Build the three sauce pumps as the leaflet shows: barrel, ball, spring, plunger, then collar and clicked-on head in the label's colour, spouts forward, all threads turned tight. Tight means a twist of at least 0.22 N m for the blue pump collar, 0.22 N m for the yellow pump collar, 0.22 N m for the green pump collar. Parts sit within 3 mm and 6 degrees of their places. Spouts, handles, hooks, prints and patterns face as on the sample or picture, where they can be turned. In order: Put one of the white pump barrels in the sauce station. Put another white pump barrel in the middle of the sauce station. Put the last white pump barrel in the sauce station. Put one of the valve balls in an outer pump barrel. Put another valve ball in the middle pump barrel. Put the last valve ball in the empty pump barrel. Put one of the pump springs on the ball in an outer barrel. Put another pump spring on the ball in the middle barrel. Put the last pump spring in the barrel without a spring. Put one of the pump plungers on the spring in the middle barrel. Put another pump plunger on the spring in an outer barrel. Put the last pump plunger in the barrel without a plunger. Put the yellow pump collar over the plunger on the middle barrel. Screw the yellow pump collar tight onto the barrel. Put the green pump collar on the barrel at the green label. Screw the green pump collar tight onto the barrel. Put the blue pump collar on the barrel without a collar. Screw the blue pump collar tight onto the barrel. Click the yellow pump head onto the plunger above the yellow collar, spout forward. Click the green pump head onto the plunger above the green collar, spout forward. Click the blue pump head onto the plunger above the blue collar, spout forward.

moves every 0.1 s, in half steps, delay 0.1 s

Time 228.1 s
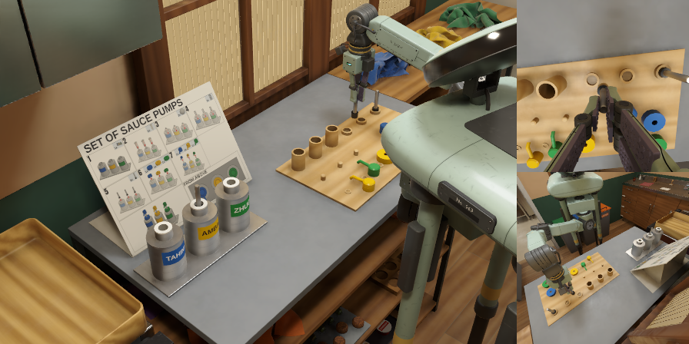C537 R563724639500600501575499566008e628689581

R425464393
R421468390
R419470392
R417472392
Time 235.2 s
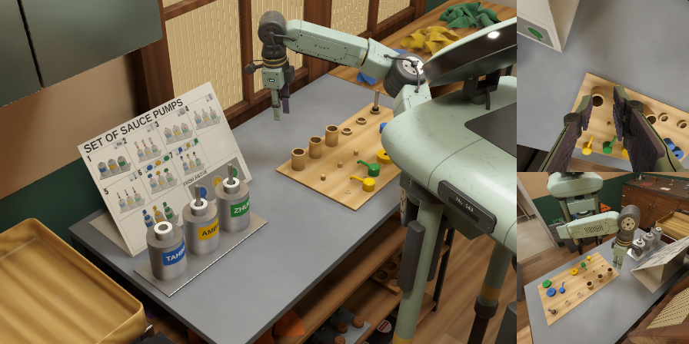C537 R513714607508600503527495596028e593682588

R592516588500474494500e563500494
R592516584500474494500e559492488
R596514585500476494500
R594518585498476496500
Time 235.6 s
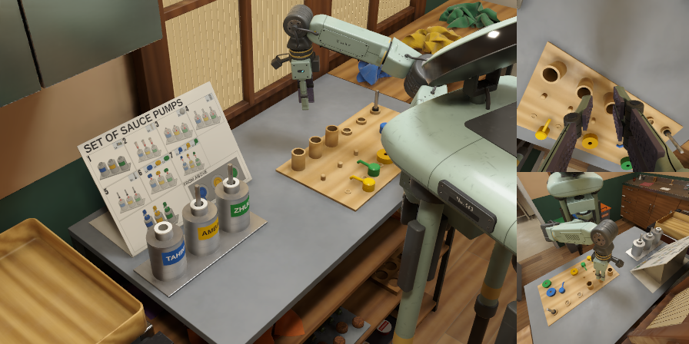C537 R532717626511599504509495599028e605683587

R594518585498474496500
R599518583500474494500
R597518579500474494500
R599518579498474494500
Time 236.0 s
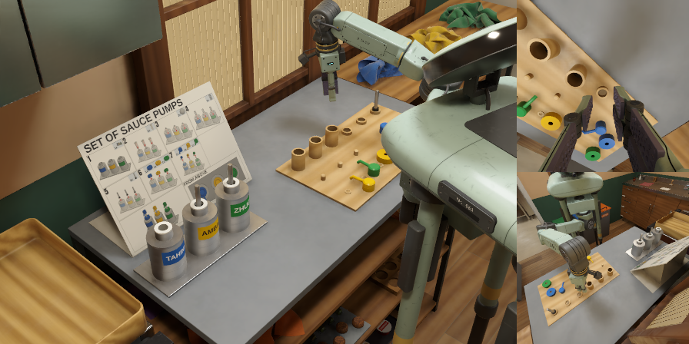C537 R552721643514599505491496600028e613686586

R597520579498476494500
R597520577500476494500
R595520575500476494500
R593520572498476494500
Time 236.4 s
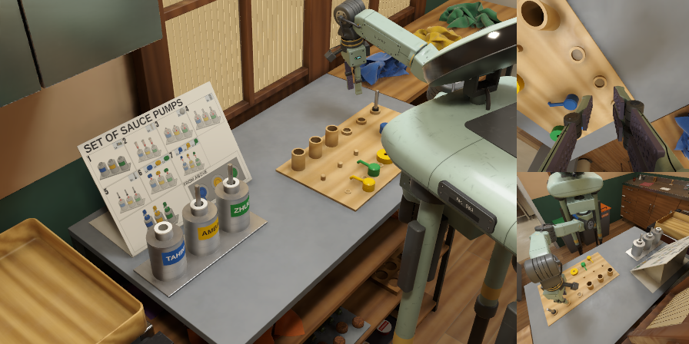C537 R573725660516598506474498596028e616689586

R572516557498480496500
R551512540500486496500
R525506520
hold
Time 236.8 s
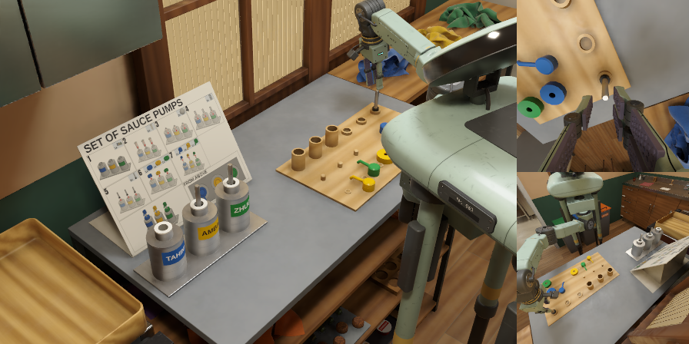C537 R588728670518598507462501593028e615691587

R498498502
hold
hold
R500524500
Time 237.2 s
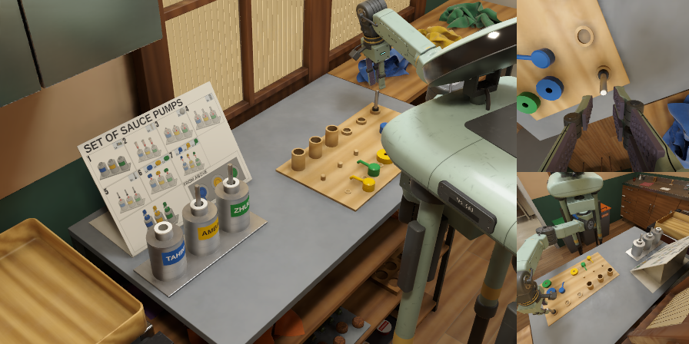C537 R588728671518598507462500593028e615690587

R500546502
R502552502
R502540502
R500522500
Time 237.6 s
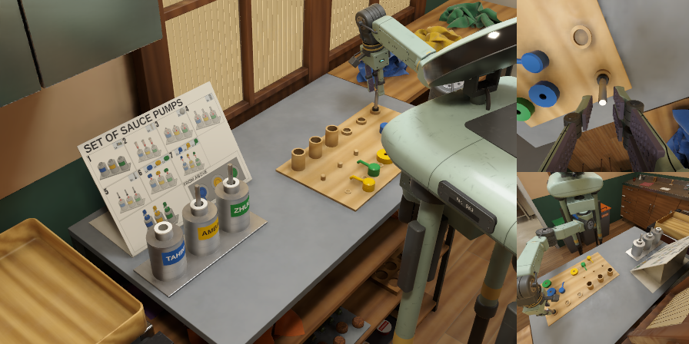C537 R588736671518598507462500593028e618695588

hold
hold
R500500500
R500500500500498500472
hold
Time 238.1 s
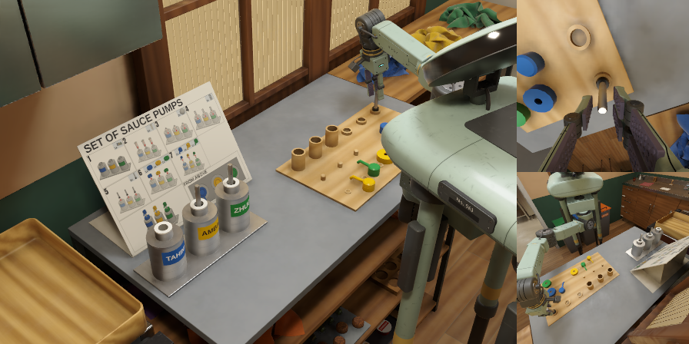C537 R588738671518598508462500593028e618695588

hold
hold
hold
hold
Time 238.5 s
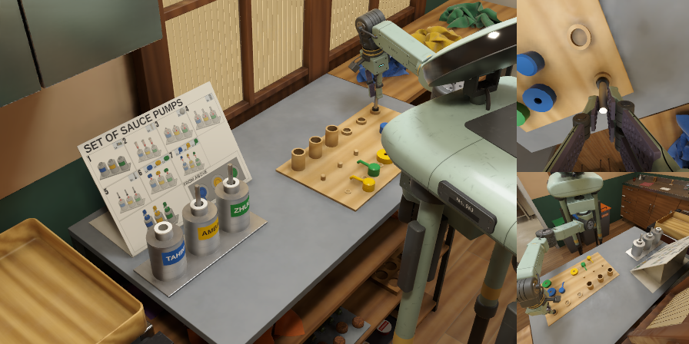C537 R588738671518598508461500592011e618695588

hold
hold
hold
hold
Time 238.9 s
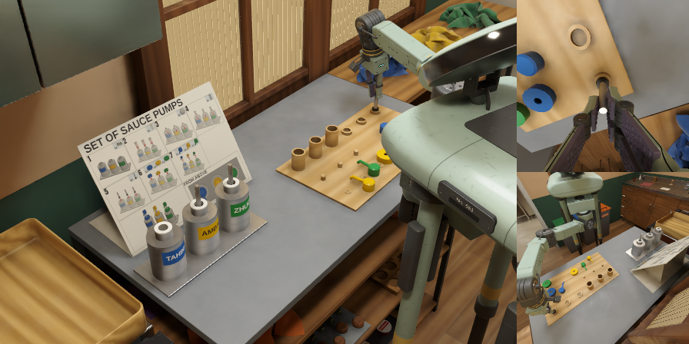C537 R588738671518598508461500592010e618695588

R500480500
R496458494
R480444477500502500500
R461446455500504500500
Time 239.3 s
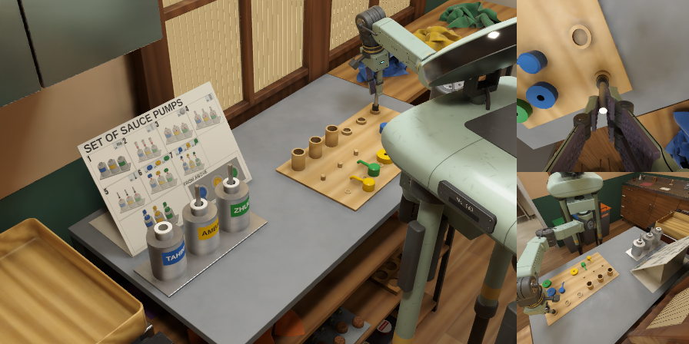C537 R587733670518598508462500592010e617692587

R441452430500510502500
R428458415500516502500
R418464406500522504500
R412468404500526506500
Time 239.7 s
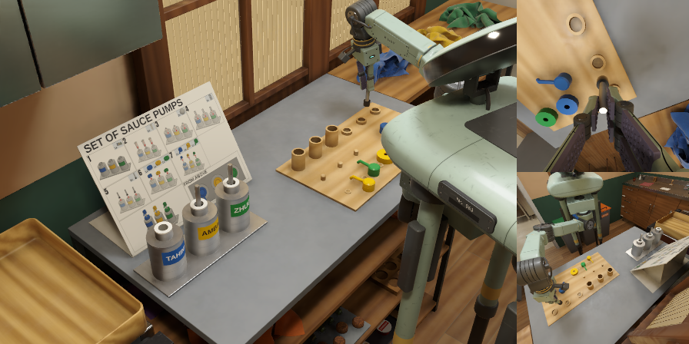C537 R574723655518598507470498595010e620686584

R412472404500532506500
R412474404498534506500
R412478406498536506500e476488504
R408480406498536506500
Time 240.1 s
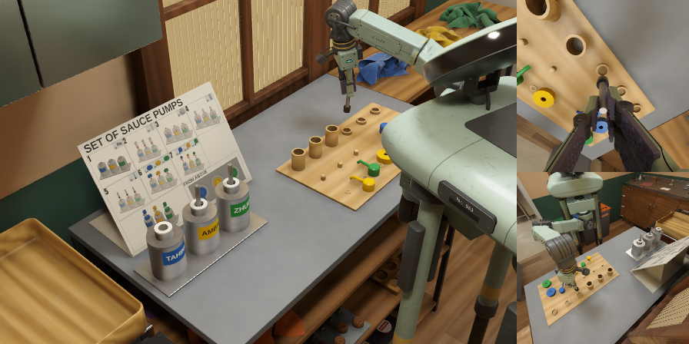C537 R556717635516599504492497600010e617682583

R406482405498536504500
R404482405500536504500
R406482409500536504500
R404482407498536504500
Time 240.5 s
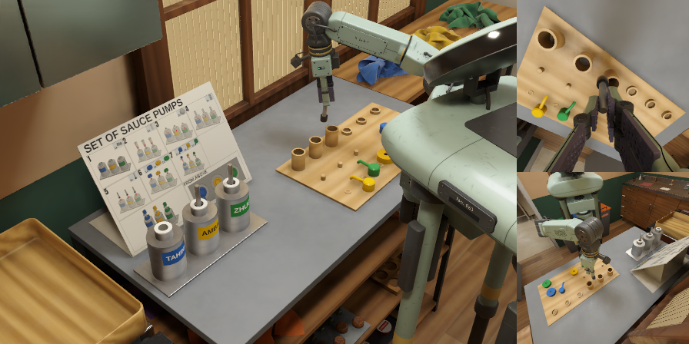C537 R537713615514599501518497598009e608677584

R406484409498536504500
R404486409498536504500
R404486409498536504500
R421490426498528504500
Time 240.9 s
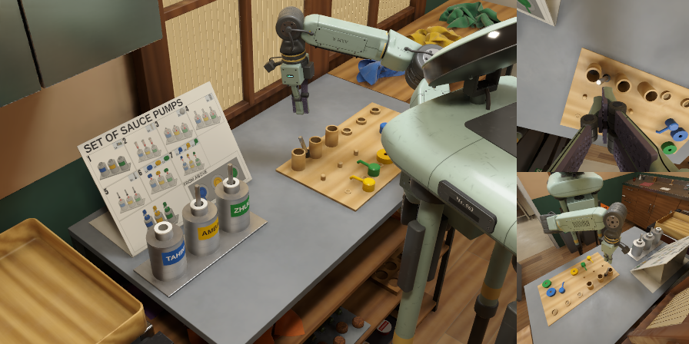C537 R517710596511599497542498591000e594671583

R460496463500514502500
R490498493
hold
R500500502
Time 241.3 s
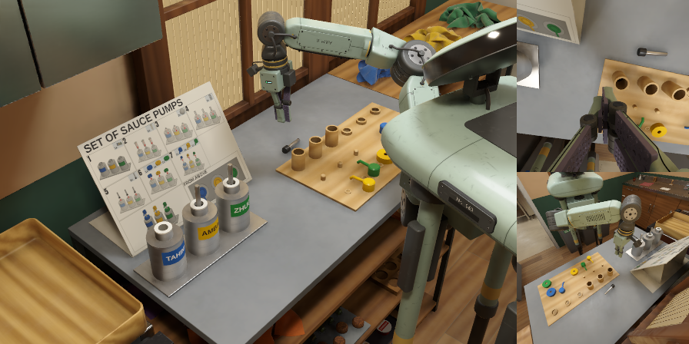C537 R509709589510599496551499586000e590670582

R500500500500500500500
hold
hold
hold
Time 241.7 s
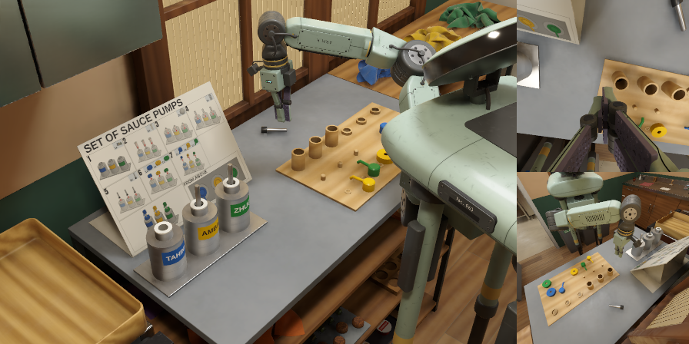C537 R509709589510599496551499586000e590670582

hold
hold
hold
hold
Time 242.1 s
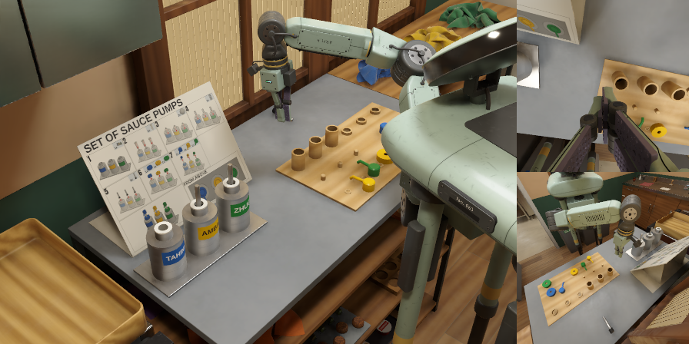C537 R509709589510599496551499586000e590670582

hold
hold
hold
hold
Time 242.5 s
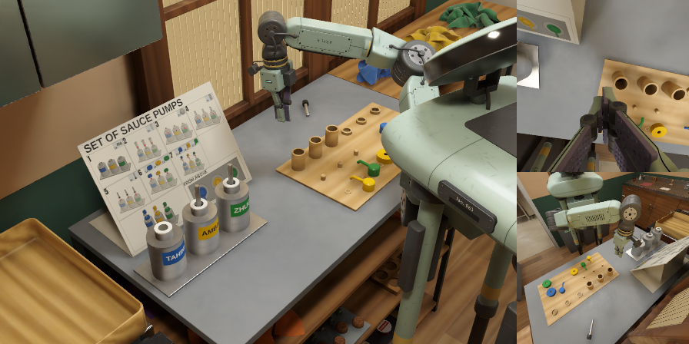C537 R509709589510599496551499586000e590670582

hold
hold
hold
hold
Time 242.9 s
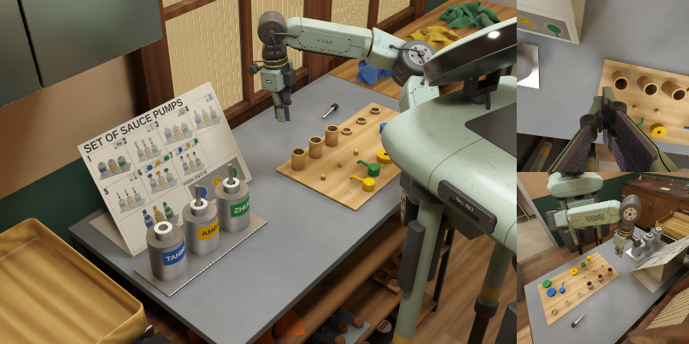C537 R509709589510599496551499586000e590670582

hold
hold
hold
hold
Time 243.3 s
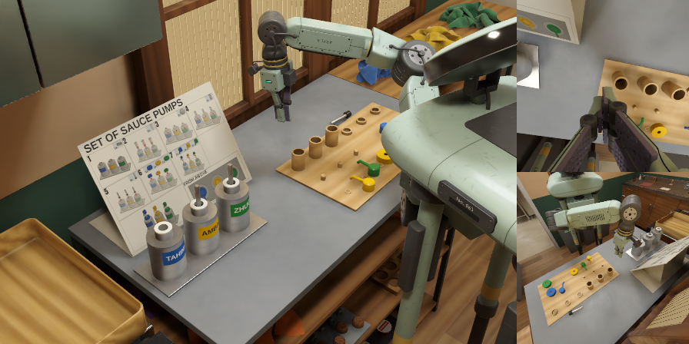C537 R509709589510599496551499586000e590670582

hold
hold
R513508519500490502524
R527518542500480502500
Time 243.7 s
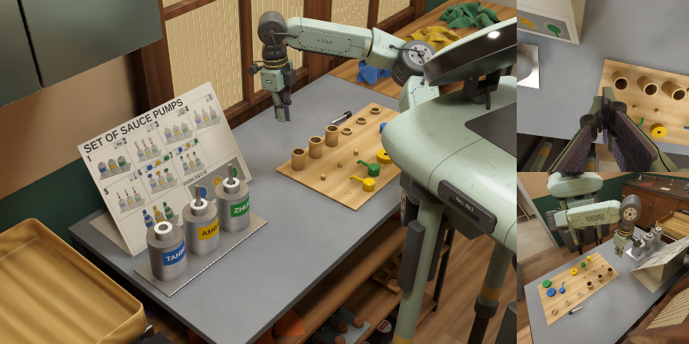C537 R509709589510599496550499587000e591670582

R543530569498468504500
R554538588498458504500
R563544599498454504500
R565544601500452504500
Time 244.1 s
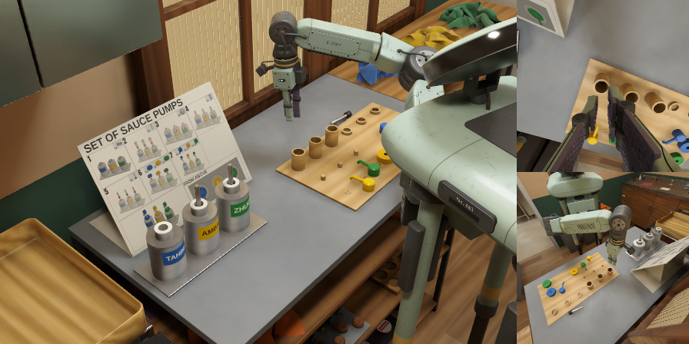C537 R519715605508600497527501596022e600679586

R565544599500452506500
R563544599500452504500
R565548601500450504500
R563548599502450504500e528524502
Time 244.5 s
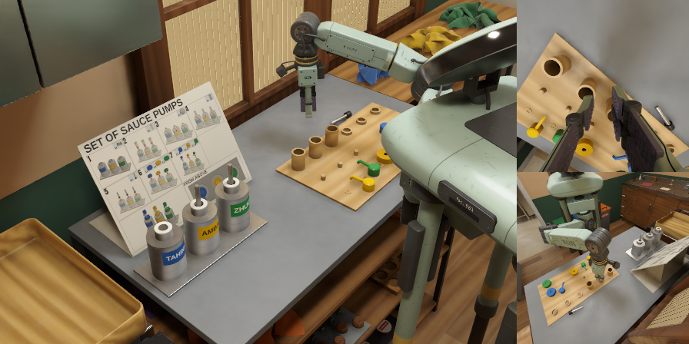C537 R532725626506600498493503600024e608689589

R563550601502450504500e524514498
R562548596502452504500e514518503
R560550594502452504500
R556552588504454502500
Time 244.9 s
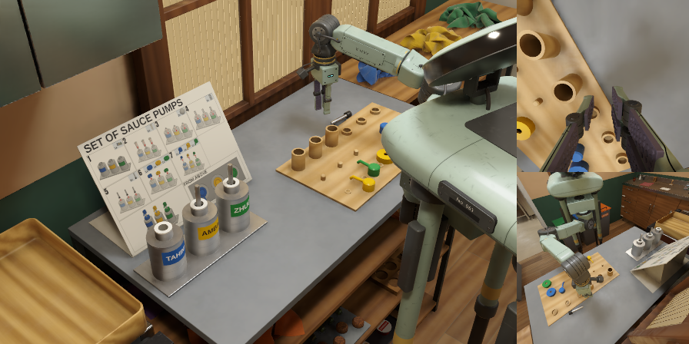C537 R546735646503600499458502591024e611694590

R542546567504464502500
R527536546504474502500
R512520523502486500500
hold
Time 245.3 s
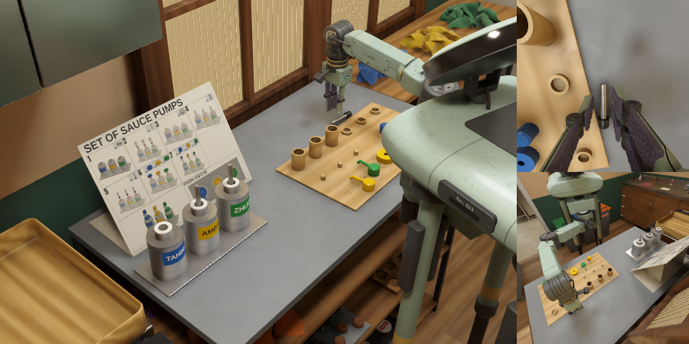C537 R554744659501600501438500579024e611699591

R498500500
hold
R498502500
R498516500500502500500
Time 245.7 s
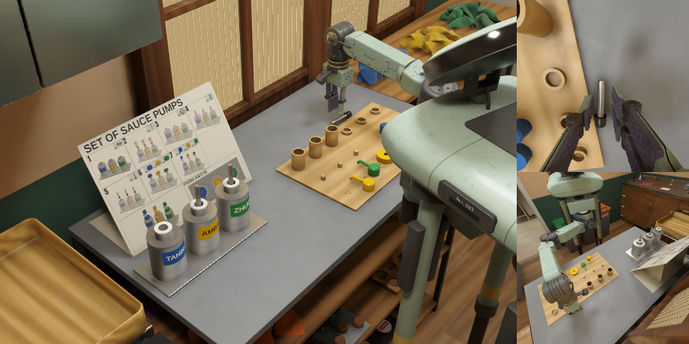C537 R554745659501600501438500578024e611699591

R496532500502504500500
R498538500
R498530502
R500522502
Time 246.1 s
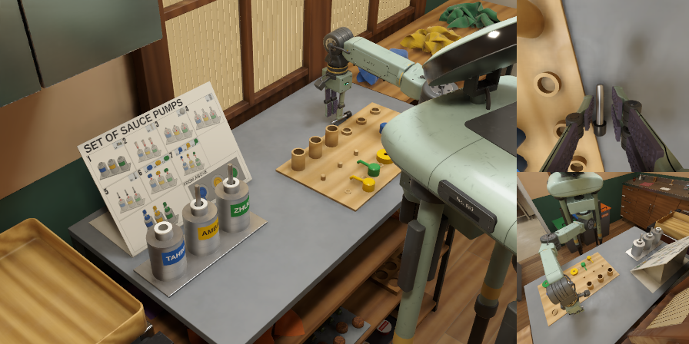C537 R554751659501600502439499579024e612702591

R498518504
R498514504
R498510502
hold
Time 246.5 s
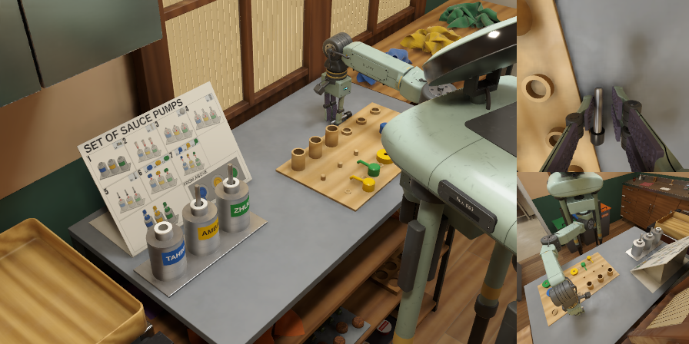C537 R553754660502600502439500579024e612703592

hold
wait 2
R500500500500500500476
hold
hold
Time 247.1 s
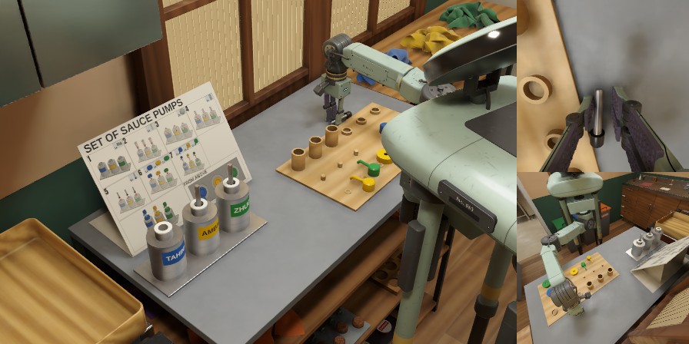C537 R553754660501600502439499579022e612703591

hold
hold
hold
hold
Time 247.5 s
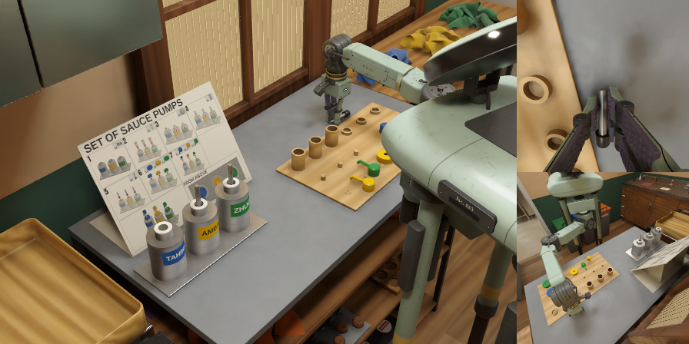C537 R553754660501600502439499579011e612703591

hold
hold
hold
R498472498500506500500
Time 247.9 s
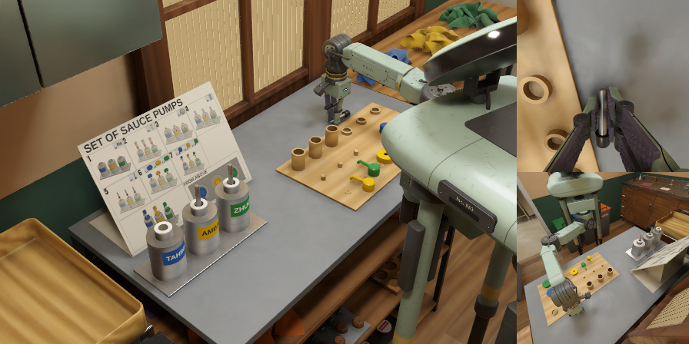C537 R553755660501600502439499579010e612703591

R498446496500514500500
R497430490500528500500
R495434486498540502500
R493436483491546519500
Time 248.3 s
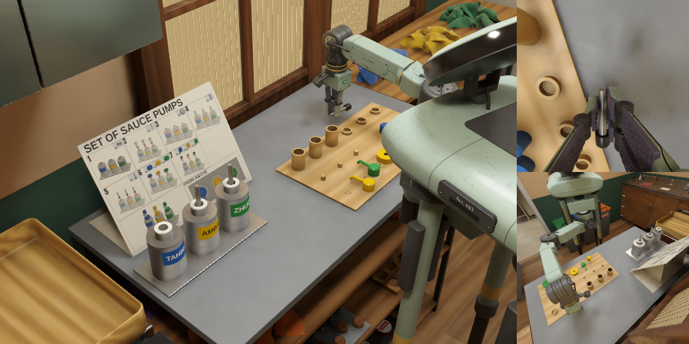C537 R553744658501600502451499587010e611697591

R491440483485548537500
R493442483487548551500
R489442483488550557500
R491440483494550562500
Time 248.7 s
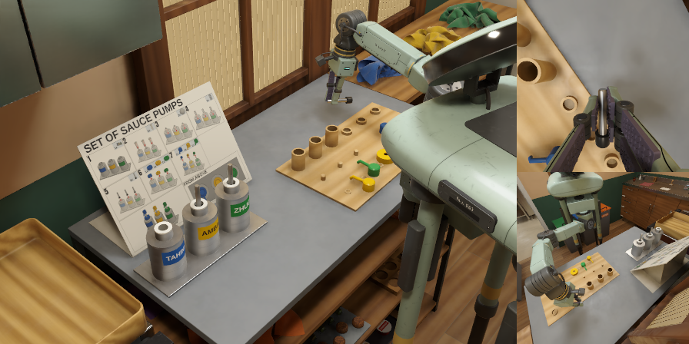C537 R551731655474597497484499599010e622699587

R491438483498548562500
R491438483504544562500
R489438483508536561500
R489438483510522559500
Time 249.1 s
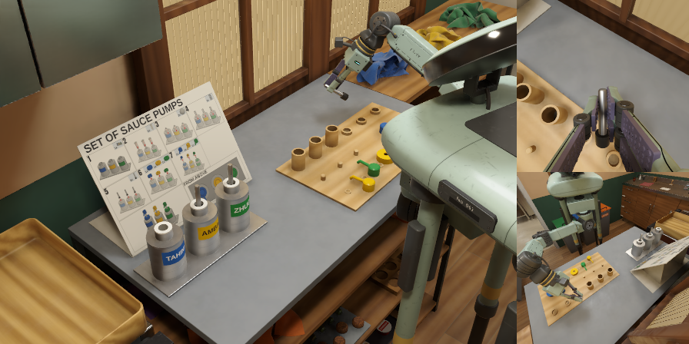C537 R549718652437576512518499598010e642709578

R491438481512508559500
R493438480514500559500
R493438480516498559500
R491438479516498557500
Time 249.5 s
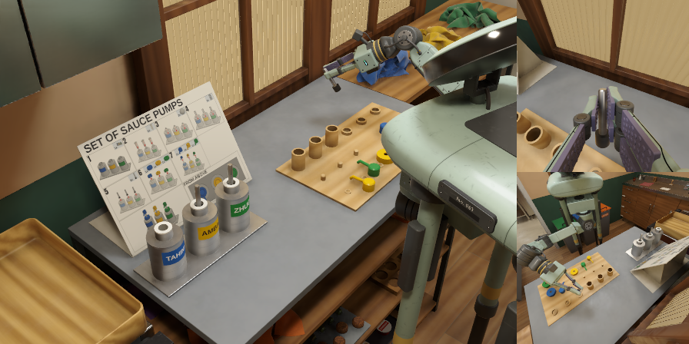C537 R547705647412543522525500597010e649727572

R489440479514500557500
R491444481512500553500
R493450483513498547500
R495472490508498529500
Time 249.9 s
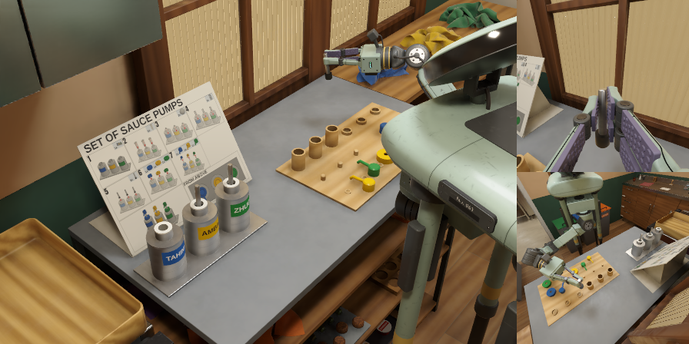C537 R545693643403504525525500597010e646746569

R496490496503500512500
hold
hold
hold
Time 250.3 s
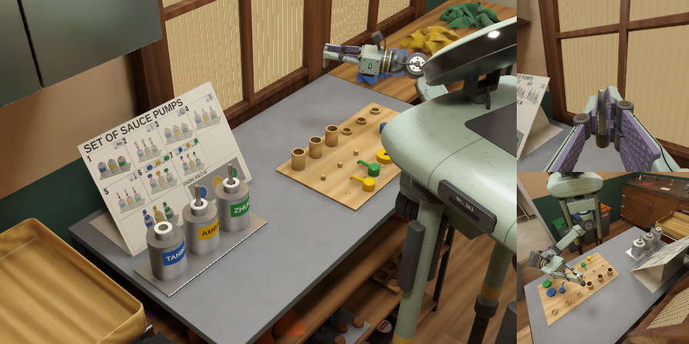C537 R545690642403494524525500597010e645749569

hold
hold
R502502500
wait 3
B500501500
B499503501
